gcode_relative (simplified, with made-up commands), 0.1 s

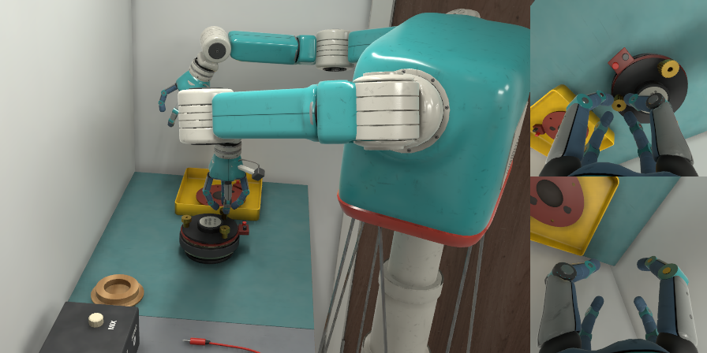R 662 -157 212, 40 11 -91, 89 18 42, 70, tips 0 -41 123, 42 0 123, 0 42 123, -41 0 123. L 436 -6 100, 0 -1 -100, -56 83 0, 26, tips 0 19 123, 19 0 122, 0 -20 123, -20 0 123. Base. Camera -169 1128 801, 37 -82 -44, -90 -44 7

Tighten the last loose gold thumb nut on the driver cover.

T2 G91 G1 X-1.7 Y6.3 Z16.8 A0.0 B0.0 C0.0 S34.3
T2 M100 (middle) 0.0 1.0 0.8
